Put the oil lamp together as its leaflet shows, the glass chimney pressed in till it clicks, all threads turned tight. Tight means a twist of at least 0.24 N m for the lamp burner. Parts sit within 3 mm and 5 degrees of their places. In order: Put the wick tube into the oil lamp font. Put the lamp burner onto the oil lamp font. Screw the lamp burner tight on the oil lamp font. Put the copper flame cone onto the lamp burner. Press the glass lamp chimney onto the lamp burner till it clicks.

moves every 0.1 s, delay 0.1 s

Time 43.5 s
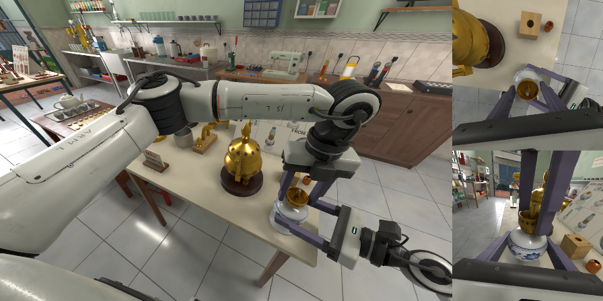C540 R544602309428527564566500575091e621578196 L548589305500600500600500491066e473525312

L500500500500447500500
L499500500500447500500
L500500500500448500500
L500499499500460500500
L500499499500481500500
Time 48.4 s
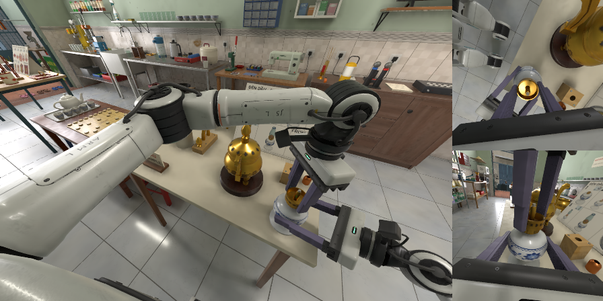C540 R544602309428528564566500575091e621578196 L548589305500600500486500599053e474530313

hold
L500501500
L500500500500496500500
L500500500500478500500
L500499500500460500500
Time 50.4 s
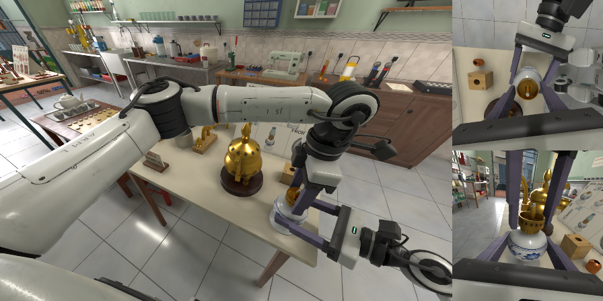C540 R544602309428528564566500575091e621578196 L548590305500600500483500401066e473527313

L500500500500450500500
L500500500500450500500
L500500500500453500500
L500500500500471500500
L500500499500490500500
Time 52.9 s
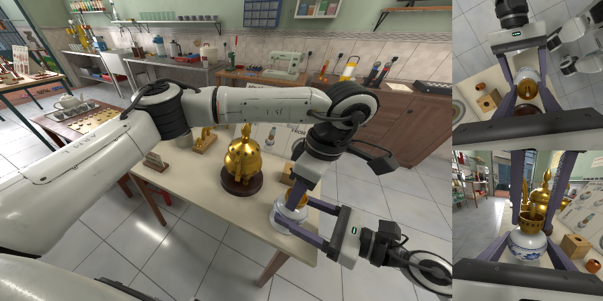C540 R544602309429528564567500574091e621578196 L548590305500600500427500431053e473528313

L500500499500502500500
hold
R499499499500499500527 L500500499500501500522
hold
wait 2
R500501500
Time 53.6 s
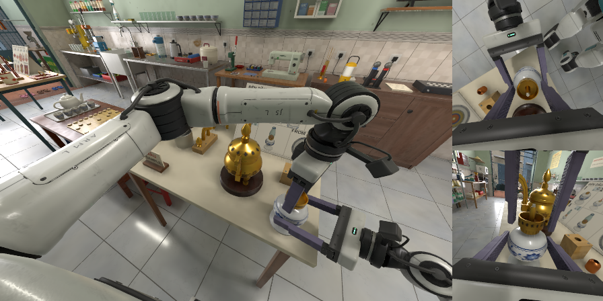C540 R544602309429527565567500574099e621578196 L548590305500600500424501435071e473528313

hold
L500500500500497500500
L500500500500477500500
L500500501500456500500
L500500501500448500500
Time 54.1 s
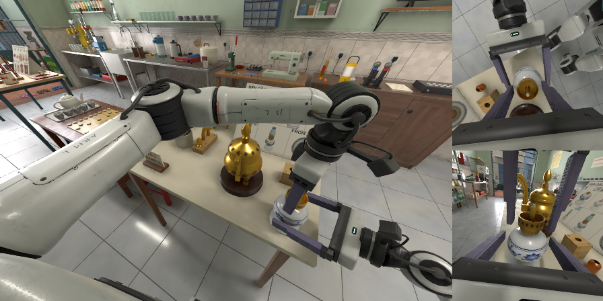C540 R544602309428527564567500574118e621578196 L548590305500600500435500424075e474528313

R501499499 L500500500500447500500
R506496495 L500500500500446500500
R512491490 L500498500500449500500
R519485483 L500490499500469500500
R525479479499499498460 L500481500500490500500
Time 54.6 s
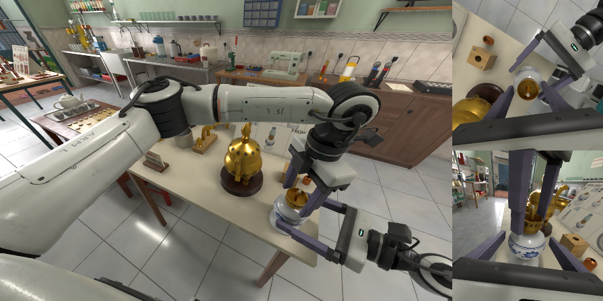C540 R546601307428527564567500574118e623575193 L548590305500600501520501402075e474526313

R525475482496497494460 L499467500
R522473488493496490460 L498457501500500500509
R518476497492495488500 L492453504501498500500
R517483505491495487460 L484454508502496499500
R518490513491495486469 L473462514503494498500e472472502
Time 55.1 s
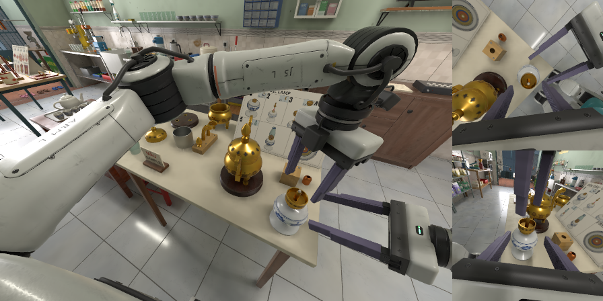C540 R559588299430540558563499577090e631554189 L547573306500600501538501407076e473517311

R518495520491495486500 L463472519504491498500
R518500526490496486500 L457479522504489498500
R519505532490496486500 L455483523504489498500
R519510537491495486500 L454485523505489498500e451487500
R519514540491495486500 L454486523505489498500e450485495
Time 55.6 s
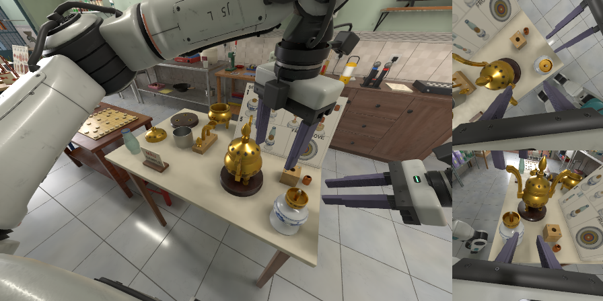C540 R569585309439567542555498583048e629562215 L529556315504600508552505415084e451507314

R518516542492496487500 L453488523505489498500e453493495
R517518543493497488500 L453491524505488497500e454500495
R516519541494497489500 L453493524505488497500e456503493
R514518537495497491500 L453494524505488498500e458504490
R511514528497498493500 L453496524505488498500
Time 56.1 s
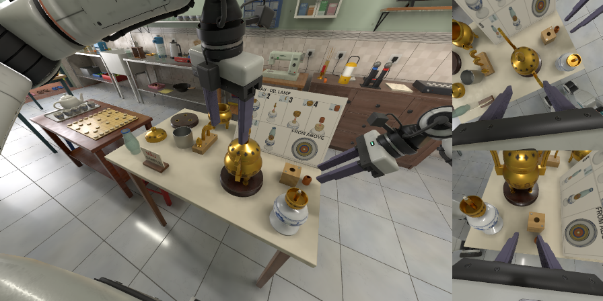C540 R579594333455586523547501588048e618559246 L501549330507598521572510431084e424504311

R508509518499499495500 L452498524505489498500
R504505509500500497500 L452500523505489498500
L452503523506488498500
L452506524506488498500
L453508524505488498500
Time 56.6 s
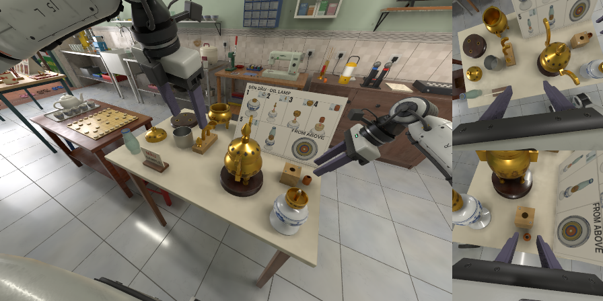C540 R583598342460590519545501589048e612555257 L477548342506595531584511447084e402510304

L453510524505488498500
L453513523505489497500
L454515523505489497500
L455516523505489498500
L455518522506489498500
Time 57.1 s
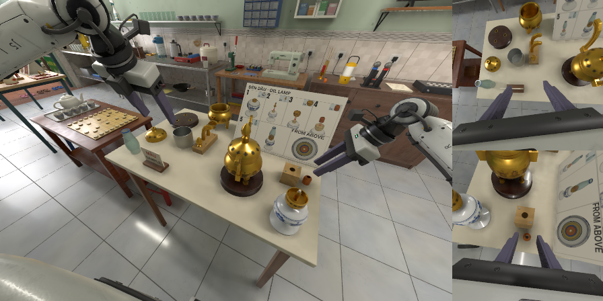C540 R583598342461590519545501589048e612555256 L450554355504591541594510469084e385521293

L455520522506489498500
L455521521505489498500
L456522521505489498500
L457524521505489497500
L457525521505490497500
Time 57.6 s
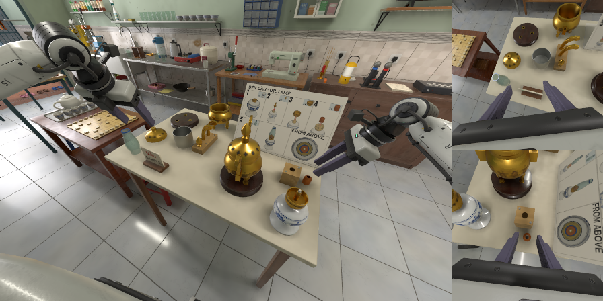C540 R583598342461590519545501589048e612555256 L425565367498587550599508490084e376530282

L458525520505490498500
L459526520505490498500
L461526519505490498500
L464523517505491498500
L473517513504494499500
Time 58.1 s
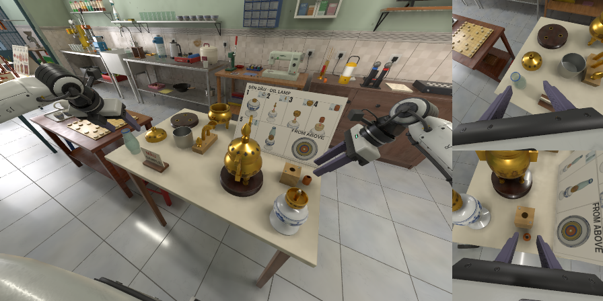C540 R583598342461590519545501589048e612555256 L400580380491582556599502512084e372534275

L483512508503496499500
L492506504
hold
hold
hold
